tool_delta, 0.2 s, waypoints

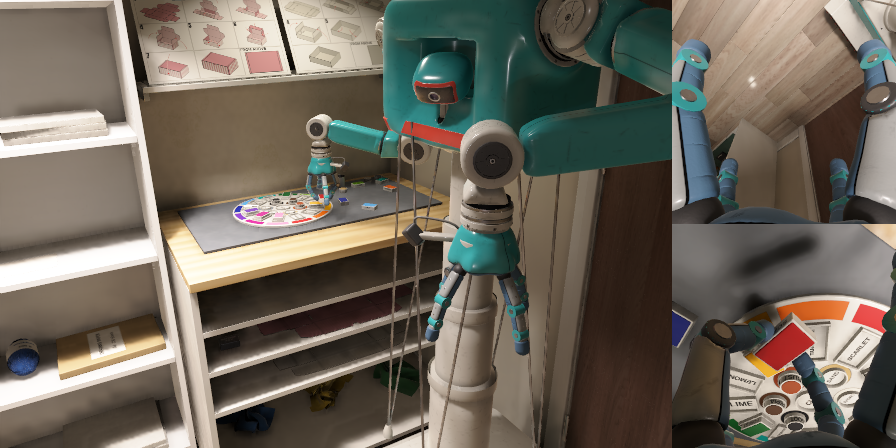R -58 482 1534, 0 100 0, -99 0 -15, 25, tips 0 -20 123, 90 0 113, 0 19 123, -90 0 114. L 171 352 581, 0 100 0, -44 0 90, 126, tips 0 73 123, 73 0 123, 0 -73 123, -73 0 123. Base. Camera 550, -1 35 94, 100 4 0

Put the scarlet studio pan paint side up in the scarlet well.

R521554504500500474485t500502499i500500500m500497499r500500500 L500500500 B500500500
